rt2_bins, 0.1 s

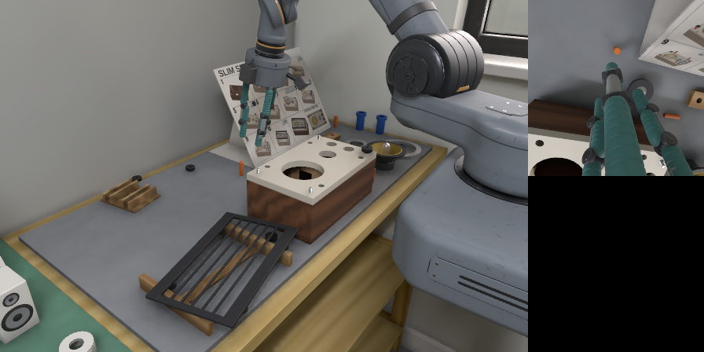R 626 -154 137, 18 4 -98, 83 -54 13, 43. Base. Camera 20 584 524, 55 -70 -47, -79 -62 0

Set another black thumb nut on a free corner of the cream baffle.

0 144 135 124 130 125 120 168 128 128 128
